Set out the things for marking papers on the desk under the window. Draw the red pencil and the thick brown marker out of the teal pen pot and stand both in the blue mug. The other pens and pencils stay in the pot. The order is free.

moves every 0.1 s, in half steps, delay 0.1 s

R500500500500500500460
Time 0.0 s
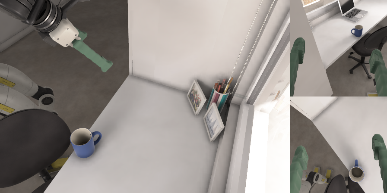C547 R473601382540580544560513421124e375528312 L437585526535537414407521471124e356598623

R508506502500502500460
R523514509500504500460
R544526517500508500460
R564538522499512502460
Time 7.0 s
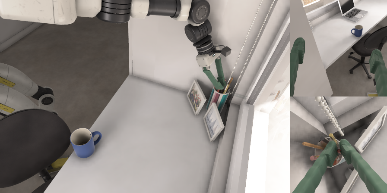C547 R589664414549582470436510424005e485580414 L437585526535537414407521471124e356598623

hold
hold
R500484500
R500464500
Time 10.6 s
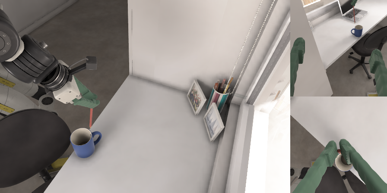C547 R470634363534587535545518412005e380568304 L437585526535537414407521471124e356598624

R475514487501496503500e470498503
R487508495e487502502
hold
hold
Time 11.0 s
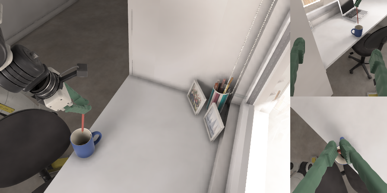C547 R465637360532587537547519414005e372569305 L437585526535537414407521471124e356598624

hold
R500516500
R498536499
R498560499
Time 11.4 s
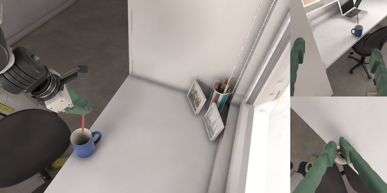C547 R465639360532588536547519414005e373569305 L437585526535537414407521471124e356598624

R498576499e497520501
R498580499e497528501
R496574500e499524502
R496558500498498499500
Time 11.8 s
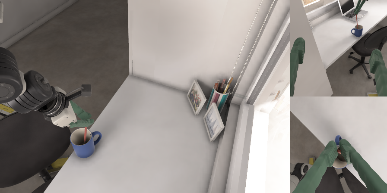C547 R464655360531588537547519414005e373573305 L437585526535537414407521471124e356598624

R497540501
R498528499
R500522500500502500517
R500512500
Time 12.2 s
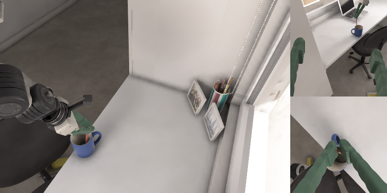C547 R464663360532588536548518414005e374575305 L437585526535537414407521471124e356598624

hold
hold
hold
hold
R500484500
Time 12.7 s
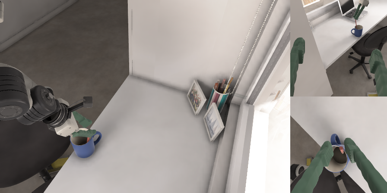C547 R464664360532588536547518414023e374575305 L437585526535537414407521471124e356598624

R502466501500500500497e497494501
R511446504500498500500e506490497
R525436513498498499500e525488494 Le501502498
R554452527497496498500e564488489
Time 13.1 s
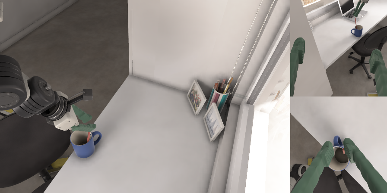C547 R466655361532587536548518414020e374574305 L437584526535536414407521471124e356597623

R581478541496496500500e610494491
R596488545496494500500e629492495
R598492546494494499500e629488502
R595490547495496497500e622484510
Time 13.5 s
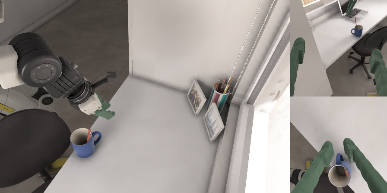C547 R483650369531588535551515415020e394572303 L437585526535537414407521471124e357598623

R591492547495496497500e616484520
R593492548495494497500e612484527
R594494546495494497500
R595496547493494496500
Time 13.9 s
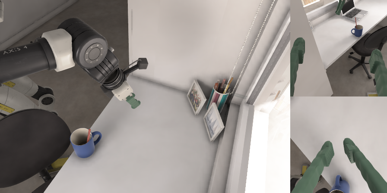C547 R503649380531589532555511417020e420568308 L437585526535537414407521471124e356598623

R595494547493496496500
R594498546495496497500
R594498546495494497500e588482555
R594500546493494496500
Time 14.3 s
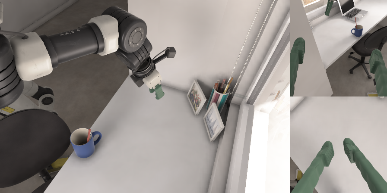C547 R523648390531590530558507419020e442565318 L437585526535537414407521471124e357598623

R596500545494496494500
R594504546493496496500
R594504546493494496500
R593504548495494497500
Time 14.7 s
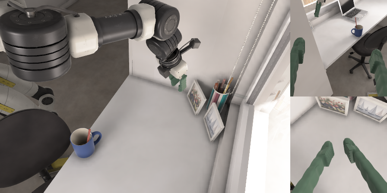C547 R544648400532591527562502422020e460562333 L437585526535537414407521471124e357598623

R594506546495496497500
R594508546493496496500
R594508546494496494500
R588508543496496495500e550496608
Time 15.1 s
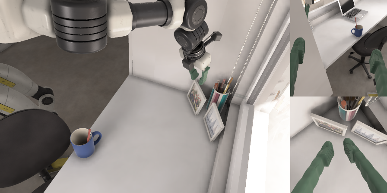C547 R564649411532591525565498424020e475562353 L437585526535537414407521471124e357598623

R580512538495496497500e543492616
R571506533e533506610
R556510524497498498500
R539506516
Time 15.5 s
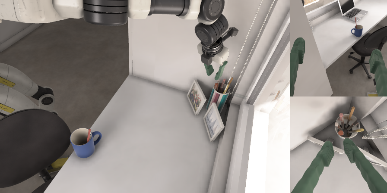C547 R581651419532592524567496426020e485562378 L437585526535537414407521471124e356598623

R526504511498500496500
R513502505
hold
hold
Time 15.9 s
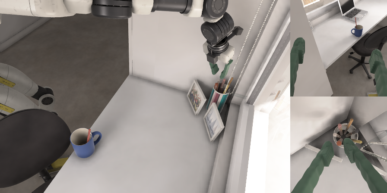C547 R585652421533591523568494427020e487565391 L437585526535537414407521471124e356598623

R501500498500500500500
hold
hold
R502504501501496498500
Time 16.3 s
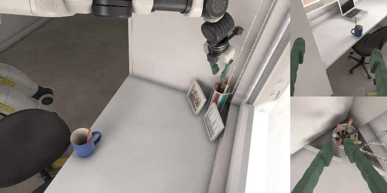C547 R585652421533591523567494426020e487565391 L437585526535537414407521471124e356598623

R502506504504492493500
R504510505508488491500
R505516503511484490500
R505534503507488492500
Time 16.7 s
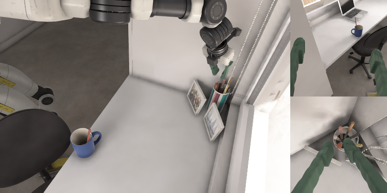C547 R586653422536589529572493431020e486566386 L437585526535537414407521471124e356598623

R503548502503494495500
R502548504
R503542499
R501534498
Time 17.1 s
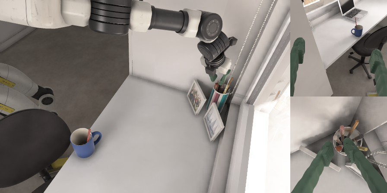C547 R587663422537587532575492434020e486572385 L437585526535537414407521471124e356598623

R499530497
R500524500
R502520501
hold
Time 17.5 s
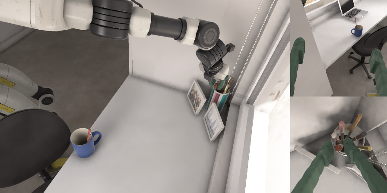C547 R587669422537587532575492434020e486577387 L437585526535537414407521471124e356598623

R500502500
hold
R500500500500500500480
hold
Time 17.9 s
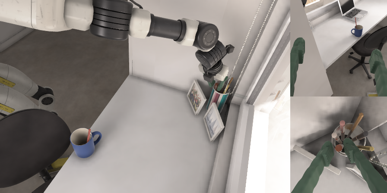C547 R587670422537587532575492434020e486578388 L437585526535537414407521471124e356598623

hold
hold
hold
hold
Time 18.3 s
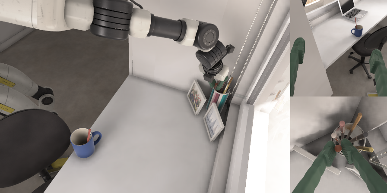C547 R587670422537587532575492434011e486578388 L437585526535537414407521471124e356598623

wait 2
R498484499
R498462499
R498438499501500498500
R496422500501500498500
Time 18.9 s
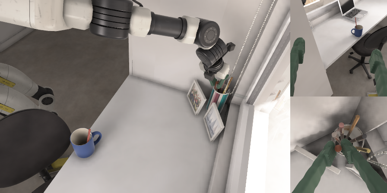C547 R587666422538587532575492434010e486575386 L437585526535537414407521471124e356598623

R495404497502500497500
R492396498500500496500
R484396495500500496500
R474402494501498494500
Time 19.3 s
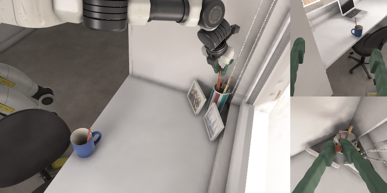C547 R586646422541585533574490434010e484563375 L437585526535536414407521471124e356598623

R446426482499494497500
R416456469499490502500
R401480463499486506500
R398494460498484508500
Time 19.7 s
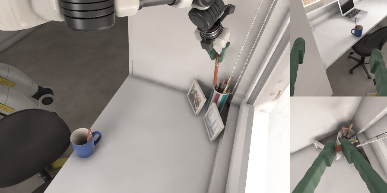C547 R575630418542584533576487436010e477555358 L437585526535536414407521471124e356598623

R397504462498482508500
R396508464497480510500
R396508464497480510500
R397506462495480509500e449500442
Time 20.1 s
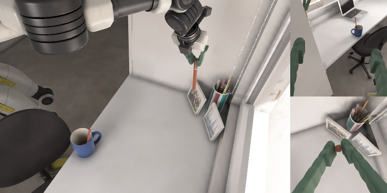C547 R553630410534587536584489447010e466555340 L437585526535536414407521471124e356598623

R395508461495480509500e448506446
R395510461497480510500e447510445
R397508462497480510500
R395510461497480510500
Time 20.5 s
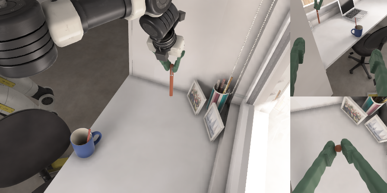C547 R530631401525589537591491459010e454556327 L437585526535536414407521471124e356598623

R395508461497482510500
R395508461497482510500
R395508461497482510500
R398508460495482509500
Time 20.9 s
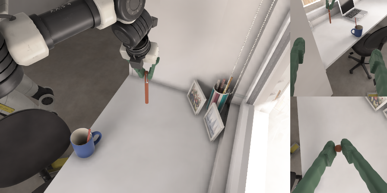C547 R508632393516591538596495472010e441561317 L437585526535536414407521471124e356598623

R397506462495480509500
R400506464498482508500
R420508471498486508500
R440508476499490506500
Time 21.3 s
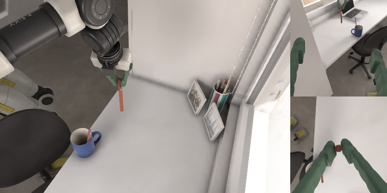C547 R486633385507593536599498485010e427567310 L437585526535536414407521471124e356598623

R451506480499490506500e468500488
R452508483499492506500e467492490
R439514478497490505500e456490488
R420520471498488503500e432490485
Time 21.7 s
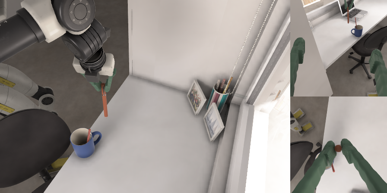C547 R474635380501593536600502492010e419568307 L437585526535537414407521471124e356598623

R421524472498490503500e430482484
R437524477498492503500e444482488
R459518483e463482496
R476512490501498503500e473486495
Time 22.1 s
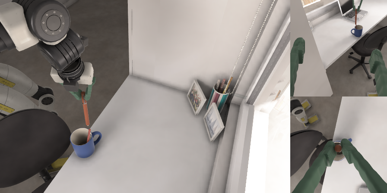C547 R459640374497594534600504499010e405565304 L437585526535537414407521471124e356598623

R487508495501498503500e488490497
hold
hold
hold
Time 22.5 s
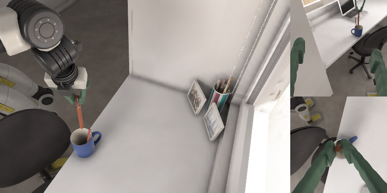C547 R455642373495594534600505500010e402562304 L437585526535537414407521471124e356598623

R500516500498500499500e500492500
R500536500e503484502
R500558500
R501574498
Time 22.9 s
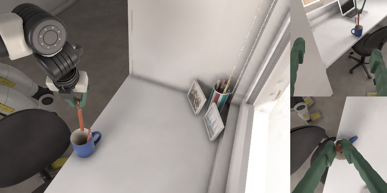C547 R455647373495594533600505500010e402561304 L437585526535537414407521471124e357598623

R503578499
R501574498499500497500
R501558498
R500540500
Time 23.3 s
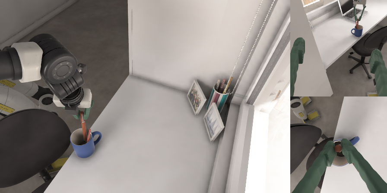C547 R455663373495594533600505501010e406561305 L437585526535537414407521471124e357598623

R500528500
R500522500500500500518
R500512500
hold
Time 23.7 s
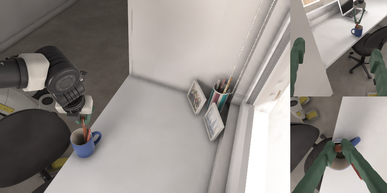C547 R456669373496594533600504501014e409561305 L437585526535537414407521471124e357598623

hold
hold
hold
hold
R500486500
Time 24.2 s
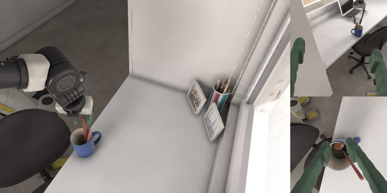C547 R456669373496594533600504501029e409561305 L437585526535537414407521471124e357598623

R500470500e486500496
R500448500e477504496
R498432499500500500540e474496496
R486422492500500500540e459488494
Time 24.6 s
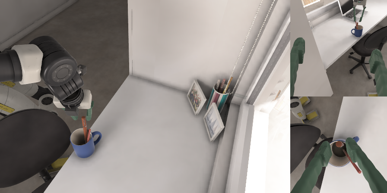C547 R456661373496594533600504501029e406561305 L437585526535537414407521471124e356598623

R475418483500500500540e450478498
R465422477499500502540e441458498
R459432471499500502540e440446504
R466446475502500501540e445444507
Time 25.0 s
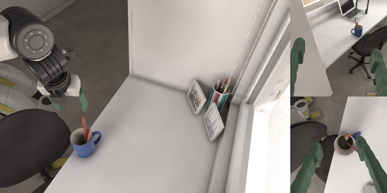C547 R450644369497595532600503500072e395556304 L437585526535537414407521471124e357598623

R473462482502500501540e459450511
R484476488499500502531
R491482492
R496490495
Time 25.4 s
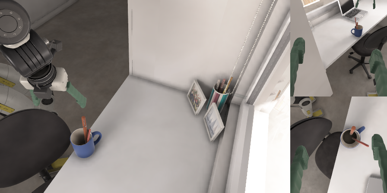C547 R445636365497595532600504500124e386546305 L437585526535537414407521471124e356598623

R498498499502498501500
hold
hold
hold
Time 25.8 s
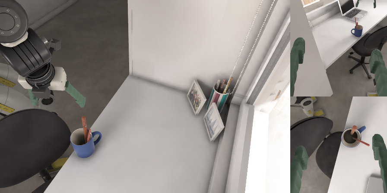C547 R445635365496594533600504501124e385546305 L437585526535537414407521471124e356598623

hold
hold
hold
hold
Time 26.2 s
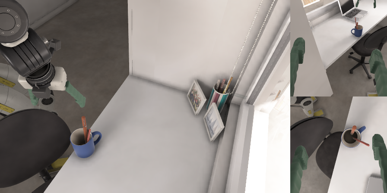C547 R445635365496594533600504501124e385546305 L437585526535537414407521471124e356598623

hold
hold
hold
hold
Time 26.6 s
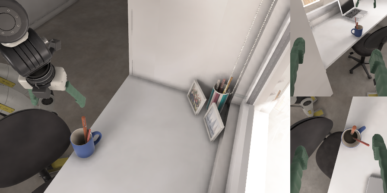C547 R445635365496594533600504501124e385546305 L437585526535537414407521471124e356598623

done
